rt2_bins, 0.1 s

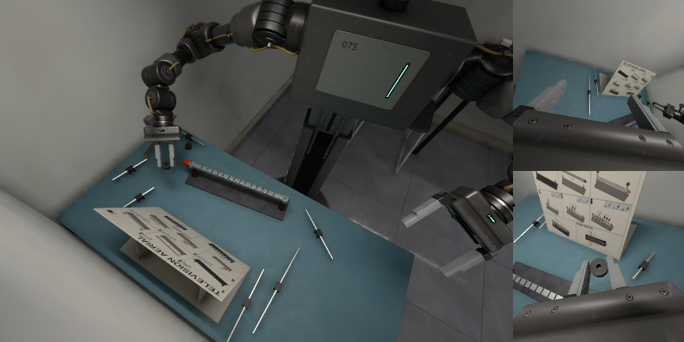R 376 -502 175, 71 34 -62, 43 -90 0, 29. L 495 189 415, 60 -57 -57, -42 -82 38, 110. Base. Camera 745 -114 861, -55 -12 -83, -32 95 8

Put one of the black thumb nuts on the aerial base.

0 114 135 122 128 128 131 255 128 128 128 128 128 128 0 128 128 128
